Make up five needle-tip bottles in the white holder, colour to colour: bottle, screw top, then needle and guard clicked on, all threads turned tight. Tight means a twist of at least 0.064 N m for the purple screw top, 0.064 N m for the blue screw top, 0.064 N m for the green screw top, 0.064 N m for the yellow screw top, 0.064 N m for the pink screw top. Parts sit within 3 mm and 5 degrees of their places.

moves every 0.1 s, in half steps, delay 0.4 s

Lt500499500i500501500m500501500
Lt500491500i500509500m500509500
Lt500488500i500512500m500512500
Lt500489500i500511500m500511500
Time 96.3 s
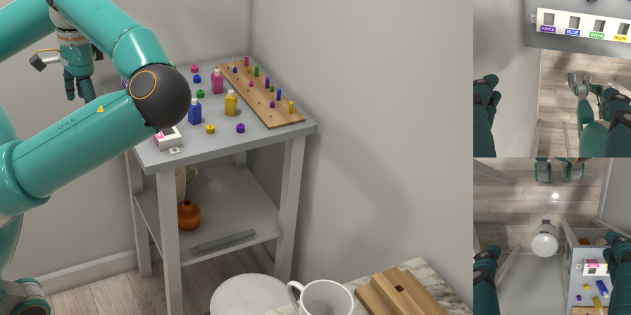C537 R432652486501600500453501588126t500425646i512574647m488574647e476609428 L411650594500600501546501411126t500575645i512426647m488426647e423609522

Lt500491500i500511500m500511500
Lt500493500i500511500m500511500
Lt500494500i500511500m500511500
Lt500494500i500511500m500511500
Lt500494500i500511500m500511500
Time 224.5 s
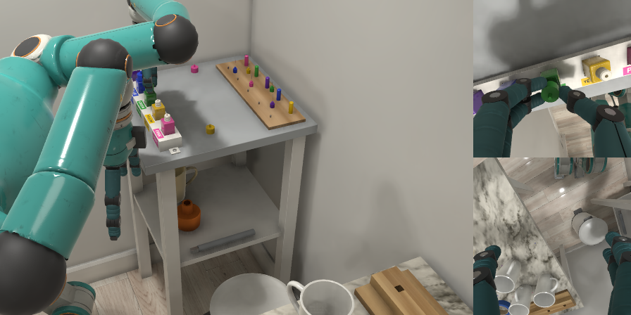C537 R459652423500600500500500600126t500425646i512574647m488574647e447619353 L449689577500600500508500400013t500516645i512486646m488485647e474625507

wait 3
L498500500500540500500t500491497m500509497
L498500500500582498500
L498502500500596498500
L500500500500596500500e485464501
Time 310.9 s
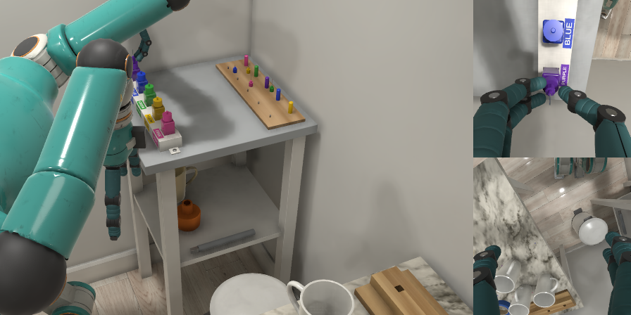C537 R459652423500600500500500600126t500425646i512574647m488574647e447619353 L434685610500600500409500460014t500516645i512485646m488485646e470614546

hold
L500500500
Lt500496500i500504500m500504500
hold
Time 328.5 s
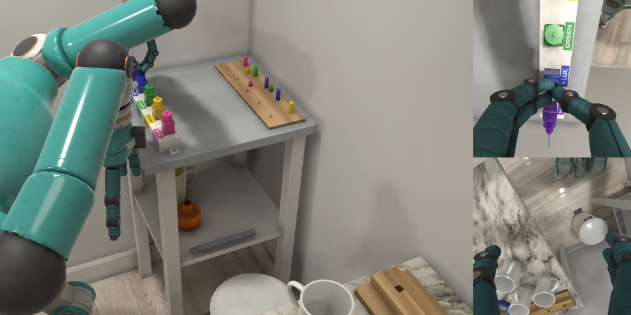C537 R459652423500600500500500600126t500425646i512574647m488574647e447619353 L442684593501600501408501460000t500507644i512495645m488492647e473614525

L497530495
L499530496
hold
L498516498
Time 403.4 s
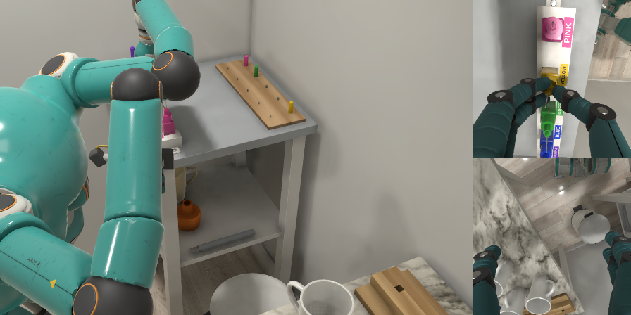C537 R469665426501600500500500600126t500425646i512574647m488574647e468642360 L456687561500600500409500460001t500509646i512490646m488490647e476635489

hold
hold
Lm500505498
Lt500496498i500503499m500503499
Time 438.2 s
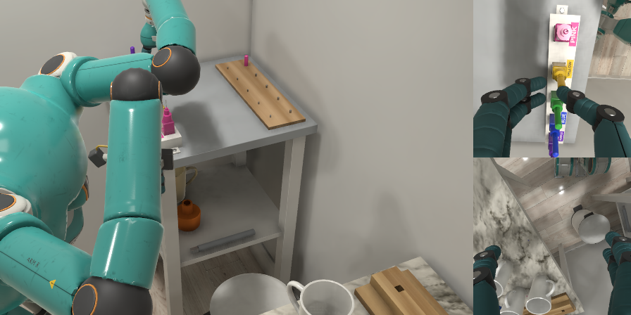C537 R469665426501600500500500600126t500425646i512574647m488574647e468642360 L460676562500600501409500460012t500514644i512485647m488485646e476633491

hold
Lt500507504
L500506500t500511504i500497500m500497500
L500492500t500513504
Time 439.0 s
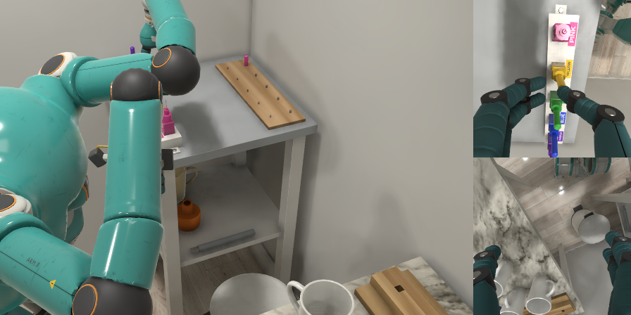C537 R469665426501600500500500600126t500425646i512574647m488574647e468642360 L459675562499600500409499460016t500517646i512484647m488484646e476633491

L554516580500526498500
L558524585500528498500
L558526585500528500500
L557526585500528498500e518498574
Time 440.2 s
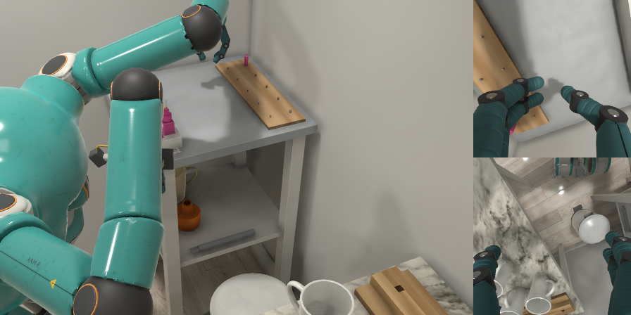C537 R469665426501600500500500600126t500425646i512574647m488574647e468642360 L491683609499600499401499512021t500520646i512482647m488482646e486630535

L554524580500526498500
L544522568500522498500
L540520558502520498500
L531518546502518498500
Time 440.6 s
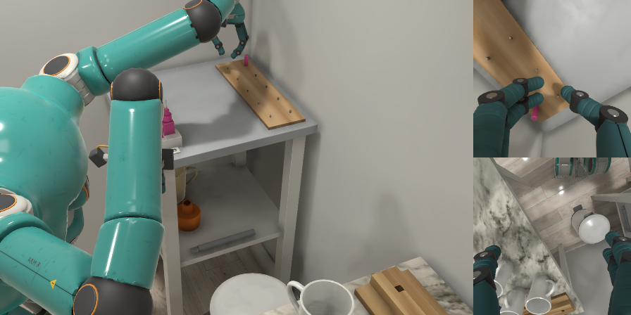C537 R469665426501600500500500600126t500425646i512574647m488574647e468642360 L502688626499600499405499530021t500520646i512482647m488482646e485634551

L518520529500518498500
L509516516500512498500
hold
hold
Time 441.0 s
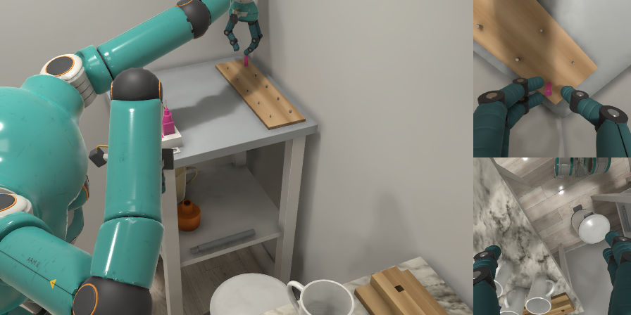C537 R469665426501600500500500600126t500425646i512574647m488574647e468642360 L511693640499600500411499546021t500520646i512482647m488482646e478642573

L500502500500500498500
L500510500
L498520500
L498530500
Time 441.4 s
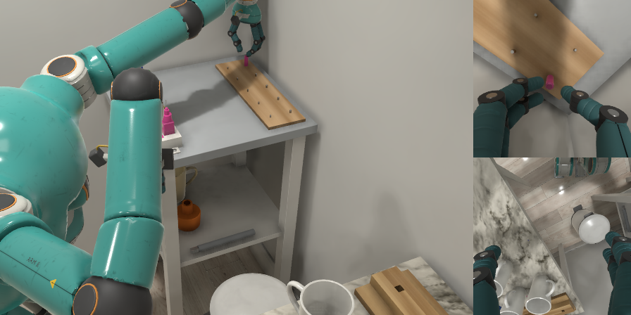C537 R469665426501600500500500600126t500425646i512574647m488574647e468642360 L513696643499600500414500552021t500520646i512482647m488482646e474647581

L500534500
L500528500
L500518500
hold
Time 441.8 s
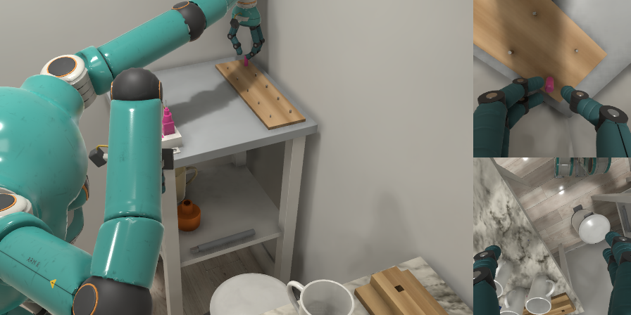C537 R469665426501600500500500600126t500425646i512574647m488574647e468642360 L513699643500600500414500552021t500520646i512482647m488482646e475647579

hold
hold
Lt500494500i500505500m500505500
L498500500
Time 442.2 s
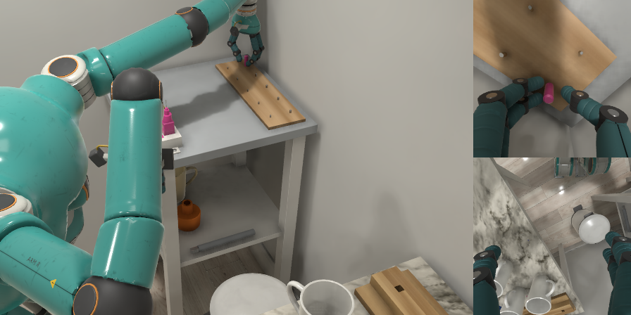C537 R469665426501600500500500600126t500425646i512574647m488574647e468642360 L513704643500600500415500552021t500520646i512482647m488482646e477650578

Li500505500
Lt500494500i500505500m500505500
Lt500495500i500505500m500505500
Lt500495500i500505500
Lt500494500i500505500m500505500
Lt500499500i500505500m500501500
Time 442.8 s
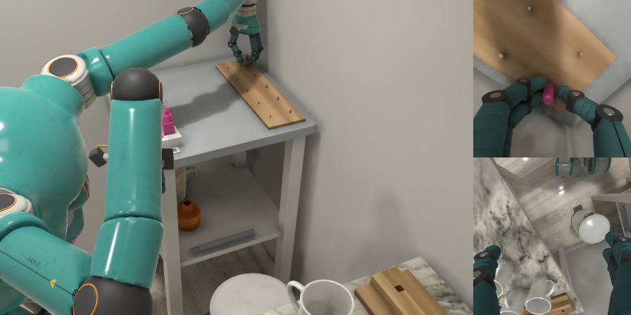C537 R469665426501600500500500600126t500425646i512574647m488574647e468642360 L512704643500600500414500552011t500514646i512486647m488486646e477650577

Lt500498499i500501499m500501499
Lt500495497i500503498m500504498
Lt500493497m500505498
hold
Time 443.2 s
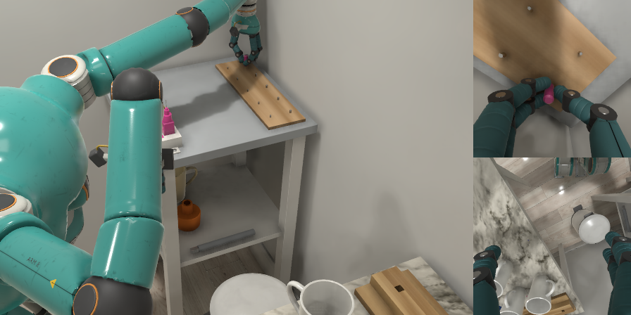C537 R469665426501600500500500600126t500425646i512574647m488574647e468642360 L512704643500600500414500552002t500510646i512491647m488490647e477650577

Lt500495498m500506498
hold
hold
hold
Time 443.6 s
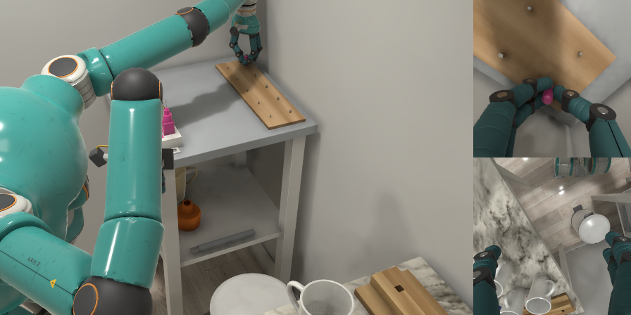C537 R469665426501600500500500600126t500425646i512574647m488574647e468642360 L512704643500600500414500552000t500508645i512493646m488490647e477650577

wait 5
L500498500
L500490500
L500478500
L494470488500496500500e506472485
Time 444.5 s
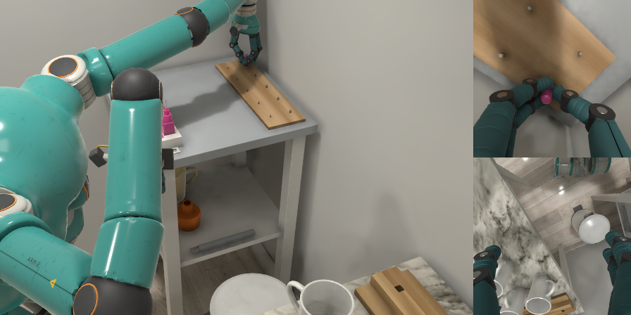C537 R469665426501600500500500600126t500425646i512574647m488574647e468642360 L512704643500600500414500552000t500507645i512493646m488490647e477650577

L485468468500490500500
L476470445500486502500
L465474428500482502500
L459476419500480502500e530458394
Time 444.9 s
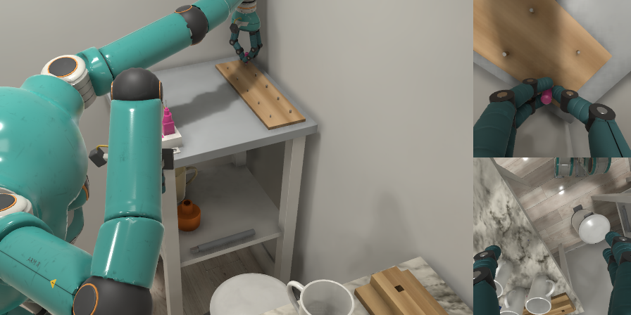C537 R469665426501600500500500600126t500425646i512574647m488574647e468642360 L512701643500600500414500551000t500507645i512493646m488490647e476649578

L454476414500478502500
L453476409500476502500
L453476407500474502500
L453476407500474502500
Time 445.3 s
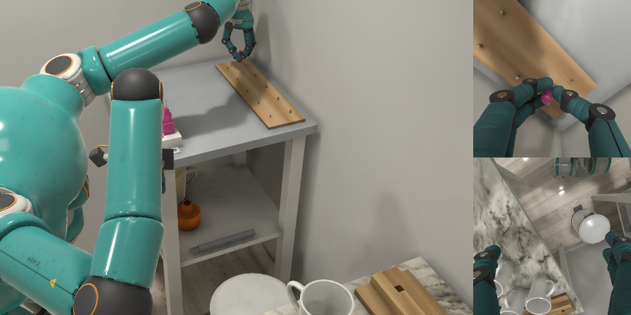C537 R469665426500600500500500600126t500425646i512574647m488574647e468642360 L506694630500600500409500541000t500507645i512493646m488490647e483640561

L453476407500476502500e495480406
L453476407498476502500
L453476407498476502500
L455476408499476504500
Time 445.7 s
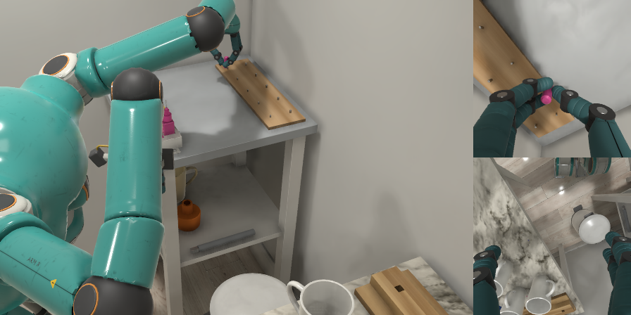C537 R469665426500600500500500600126t500425646i512574647m488574647e468642360 L496689610501600501403501523000t500507645i512493646m488490647e487633538

L455476408499476504500
L453476407498474502500
L453474407498474502500i500501500m500507497e462498413
L455474408500476502500
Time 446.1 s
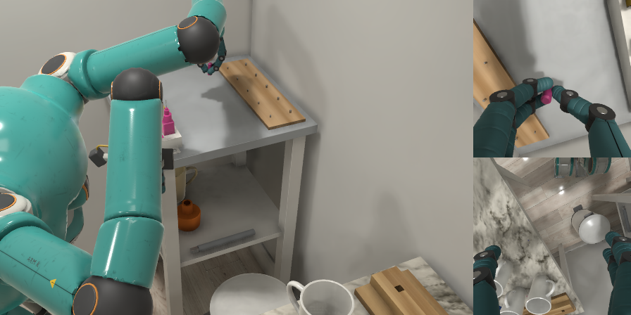C537 R469665426501600500500500600126t500425646i512574647m488574647e468642360 L486684589501600501400501505000t500507645i512493646m488490647e485630517

L455474408500476502500
L455476410500476502500
L456478414498476502500
L464484426498476502500
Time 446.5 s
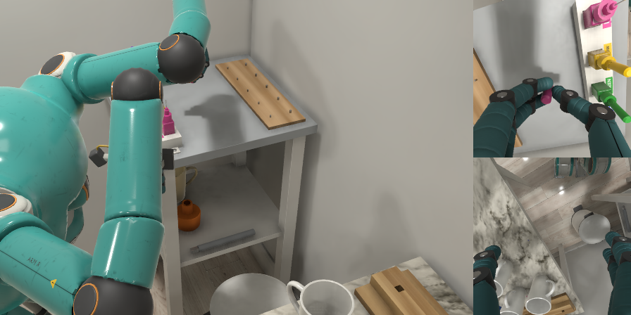C537 R469665426500600500500500600126t500425646i512574647m488574647e468642360 L475678569501600500401501486000t500507645i512493646m488490646e478630497

L475498449500480502500
L488506473500486502500
L496506489500492502500
hold
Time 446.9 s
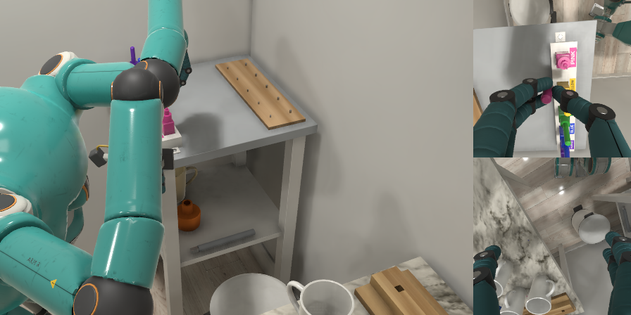C537 R469665426500600500500500600126t500425646i512574647m488574647e468642360 L466673549501600500405501468000t500507645i512493646m488490646e467633479

L500500500498500502500
hold
hold
hold
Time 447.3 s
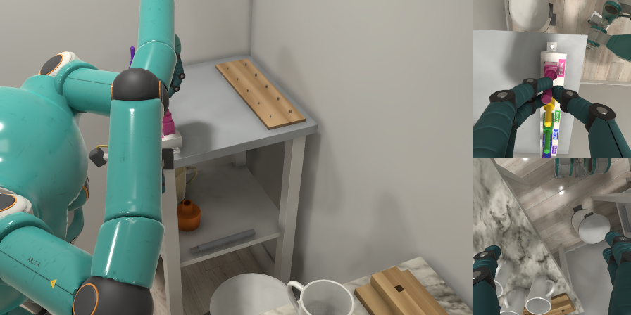C537 R469665426501600500500500600126t500425646i512574647m488574647e468642360 L463674544500600501408501460000t500507645i512493646m488490646e463638472

L498504500
L498506502
L498508502
L500510500
L500512500
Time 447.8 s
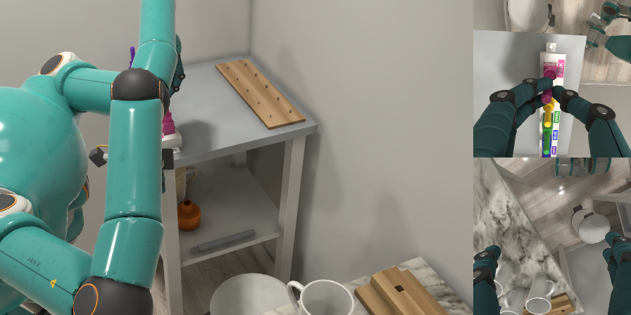C537 R469665426501600500500500600126t500425646i512574647m488574647e468642360 L463674544500600500408500460000t500507645i512493646m488490646e463638472

L500510500
L500510500
L500510500
L500510500
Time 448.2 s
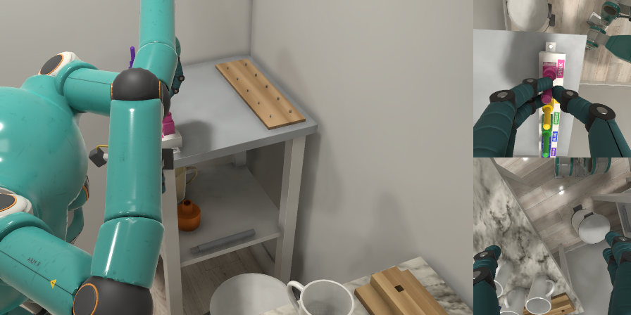C537 R469665426501600500500500600126t500425646i512574647m488574647e468642360 L463676544500600500408500460000t500507645i512493646m488490646e463639472

L500510500
L500512500
L500510500
L500508500
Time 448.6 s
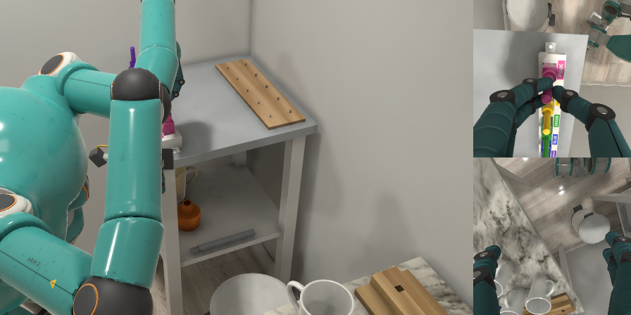C537 R469665426501600500500500600126t500425646i512574647m488574647e468642360 L463678544500600500408500460000t500507645i512493646m488490646e464640472

L500506500
L500506500
L500506500
L500506500
